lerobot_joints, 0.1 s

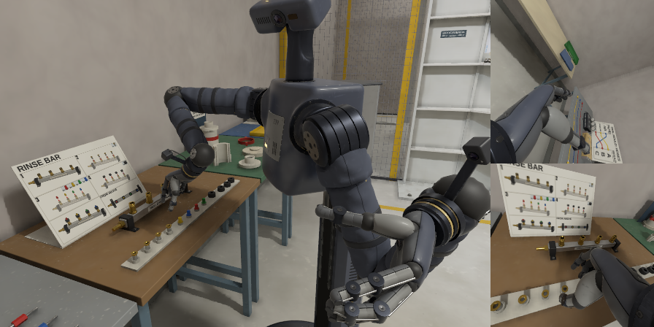R joints 95 36 -125 136 -134 103 5, 420 -198 124, 38 13 -91, 33 -95 0, 37, tips 15 9 124, 16 79 125, 6 44 75, -10 40 66, -21 39 60. L joints -16 9 103 143 88 -85 84, 221 496 362, 95 -30 5, -29 -90 33, 96, tips 15 12 123, 21 -106 124, 4 -106 125, -13 -107 122, -28 -104 102. Torso joints 737. Base. Camera 385 766 575, -22 -92 -33, -97 25 -3
{"right_j1.pos": 94.8, "right_j2.pos": 36.0, "right_j3.pos": -124.5, "right_j4.pos": 136.4, "right_j5.pos": -134.1, "right_j6.pos": 102.9, "right_j7.pos": 5.4, "right_grip.pos": 39, "right_thumb_x.pos": 15.3, "right_thumb_y.pos": 9.0, "right_thumb_z.pos": 124.4, "right_index_x.pos": 15.6, "right_index_y.pos": 79.1, "right_index_z.pos": 125.3, "right_middle_x.pos": 5.8, "right_middle_y.pos": 43.5, "right_middle_z.pos": 74.6, "right_ring_x.pos": -10.0, "right_ring_y.pos": 40.2, "right_ring_z.pos": 66.3, "right_little_x.pos": -20.9, "right_little_y.pos": 39.4, "right_little_z.pos": 59.6, "left_j1.pos": -15.7, "left_j2.pos": 9.0, "left_j3.pos": 103.4, "left_j4.pos": 142.8, "left_j5.pos": 87.8, "left_j6.pos": -84.8, "left_j7.pos": 83.7, "left_grip.pos": 100, "left_thumb_x.pos": 15.0, "left_thumb_y.pos": 12.0, "left_thumb_z.pos": 123.1, "left_index_x.pos": 21.1, "left_index_y.pos": -105.6, "left_index_z.pos": 124.2, "left_middle_x.pos": 4.0, "left_middle_y.pos": -106.2, "left_middle_z.pos": 125.3, "left_ring_x.pos": -12.6, "left_ring_y.pos": -106.9, "left_ring_z.pos": 121.5, "left_little_x.pos": -28.2, "left_little_y.pos": -104.4, "left_little_z.pos": 102.2, "t1.pos": 737.1, "forward.pos": 0.0, "left.pos": 0.0, "turn_left.pos": 0.0}

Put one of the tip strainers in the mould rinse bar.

{"right_j1.pos": 93.2, "right_j2.pos": 35.8, "right_j3.pos": -126.5, "right_j4.pos": 135.4, "right_j5.pos": -137.5, "right_j6.pos": 101.4, "right_j7.pos": 5.1, "right_grip.pos": 29, "right_thumb_x.pos": 15.3, "right_thumb_y.pos": 16.2, "right_thumb_z.pos": 124.4, "right_index_x.pos": 15.6, "right_index_y.pos": 73.8, "right_index_z.pos": 125.3, "right_middle_x.pos": 5.8, "right_middle_y.pos": 43.5, "right_middle_z.pos": 74.1, "right_ring_x.pos": -10.1, "right_ring_y.pos": 40.2, "right_ring_z.pos": 65.8, "right_little_x.pos": -21.1, "right_little_y.pos": 39.4, "right_little_z.pos": 60.2, "left_j1.pos": -15.7, "left_j2.pos": 9.0, "left_j3.pos": 103.4, "left_j4.pos": 142.8, "left_j5.pos": 87.8, "left_j6.pos": -84.8, "left_j7.pos": 83.7, "left_grip.pos": 100, "left_thumb_x.pos": 15.0, "left_thumb_y.pos": 12.0, "left_thumb_z.pos": 123.1, "left_index_x.pos": 21.1, "left_index_y.pos": -105.6, "left_index_z.pos": 124.2, "left_middle_x.pos": 4.0, "left_middle_y.pos": -106.2, "left_middle_z.pos": 125.3, "left_ring_x.pos": -12.6, "left_ring_y.pos": -106.9, "left_ring_z.pos": 121.5, "left_little_x.pos": -28.2, "left_little_y.pos": -104.3, "left_little_z.pos": 102.2, "t1.pos": 737.0, "forward.pos": 0.0, "left.pos": 0.0, "turn_left.pos": 0.0}
